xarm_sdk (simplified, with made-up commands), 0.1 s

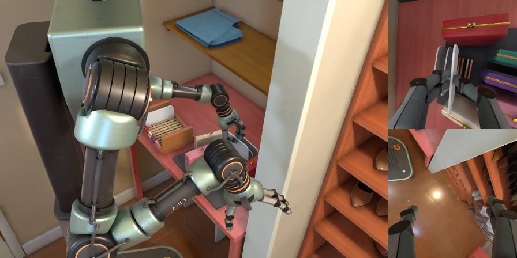R 362 -266 398, 41 0 -91, 91 -5 40, 126, tips 0 -75 146, 12 74 147, -12 74 147. L 469 279 140, 36 -4 -93, -82 -49 -29, 0, tips 0 8 145, 12 -8 146, -12 -8 146. Base. Camera 112 -795 1185, 13 74 -66, 99 -17 0
right.set_servo_cartesian([362.3, -265.6, 397.9, 156.1, -1.2, 87.5])
right.set_gripper_position(850)
right.move_thumb(0.0, -74.9, 145.6)
right.move_index(11.5, 73.6, 146.7)
right.move_middle(-11.5, 73.6, 146.7)
left.set_servo_cartesian([469.4, 278.8, 140.0, -162.6, -12.0, -63.1])
left.set_gripper_position(0)
left.move_thumb(0.0, 7.7, 144.9)
left.move_index(11.5, -8.1, 145.9)
left.move_middle(-11.5, -8.1, 146.0)
base.move(0.0, 0.0, 0.0)

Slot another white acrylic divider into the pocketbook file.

right.set_servo_cartesian([362.3, -265.8, 397.8, 156.1, -1.2, 87.5])
left.set_servo_cartesian([447.6, 277.7, 176.2, -163.2, -11.5, -53.4])
left.set_gripper_position(4)
left.move_thumb(0.0, -7.6, 136.8)
left.move_index(11.5, 3.8, 140.5)
left.move_middle(-11.5, 3.8, 140.6)
base.move(0.1, 0.0, 0.0)
